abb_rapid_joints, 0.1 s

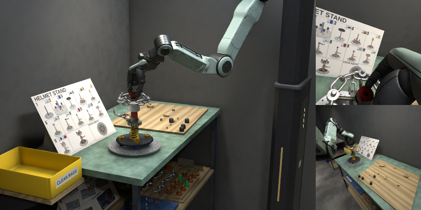R joints -65 28 89 -39 -101 78, 459 499 264, 11 16 -98, 92 -40 3, 19, tips 20 29 149, 20 80 150, 8 54 76, -13 51 68. Torso joints 837. Camera -607 2163 763, 48 -84 -27, -87 -49 0
MoveAbsJ [-64.6,28.1,88.9,-39.3,-101.1,78.2], vmax, fine, tool0;
g_MoveTo 19.1;
Set_thumb [19.6,28.8,148.8];
Set_index [20.4,79.7,149.8];
Set_middle [8.4,54.3,75.8];
Set_ring [-13.4,51.3,67.8];
Set_torso [836.6];

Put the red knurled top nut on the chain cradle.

MoveAbsJ [-62.1,24.7,94.9,-32.9,-95.0,63.5], vmax, fine, tool0;
g_MoveTo 19.7;
Set_thumb [20.0,28.3,148.7];
Set_index [20.4,79.7,149.7];
Set_middle [8.4,53.9,76.1];
Set_ring [-13.3,50.5,68.2];
